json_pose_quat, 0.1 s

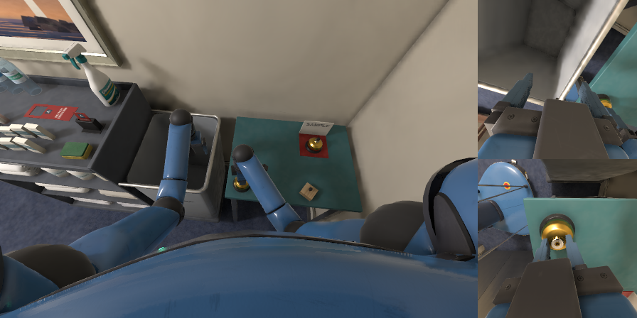R 421 -60 865, 0 0 -100, 100 -3 0, 33. L 554 144 928, 0 0 -100, 0 -100 0, 94. Base. Camera 95 -7 1668, 47 -5 -88, -12 -99 0
{"right": {"position": [0.421, -0.060, 0.865], "rotation": [0.001, -0.719, -0.695, 0.001], "gripper": 0.033}, "left": {"position": [0.554, 0.144, 0.928], "rotation": [0.000, -1.000, 0.000, 0.000], "gripper": 0.094}, "base": [0.000, 0.000, 0.000]}

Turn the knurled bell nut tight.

{"right": {"position": [0.420, -0.060, 0.866], "rotation": [0.001, -0.611, -0.792, 0.001], "gripper": 0.000}}
